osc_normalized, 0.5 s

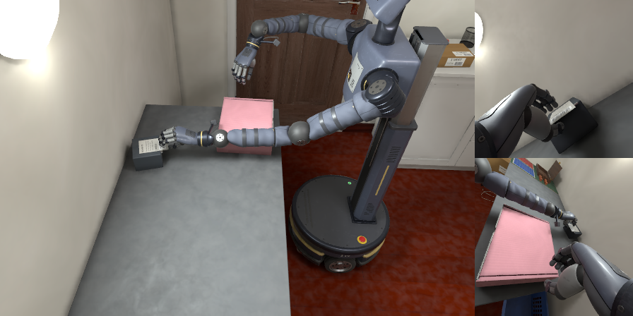R 545 -145 977, 4 5 -100, 52 85 7, 30, tips 15 25 124, 21 69 125, 4 70 125, -12 70 122, -27 72 109. L 849 196 886, 79 4 -62, -61 -3 -79, 32, tips 15 -23 124, 21 -71 125, 4 -70 125, -12 -71 122, -28 -73 110. Base. Camera 518 1270 1879, 3 -71 -70, -100 -5 1

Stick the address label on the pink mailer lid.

[0.000, 0.000, 0.000, 0.000, 0.000, 0.000, 0.38, 0.000, 0.000, 0.000, 0.000, 0.000, 0.000, 0.000, 0.000, 0.000, 0.000, 0.000, 0.000, 0.000, 0.000, 0.000, 0.028, -0.009, -0.025, -0.001, -0.003, -0.004, 0.33, 0.000, 0.000, 0.000, 0.000, 0.000, 0.000, 0.000, 0.000, 0.000, 0.000, 0.000, 0.000, 0.000, 0.000, 0.000, 0.000, 0.000, 0.000]
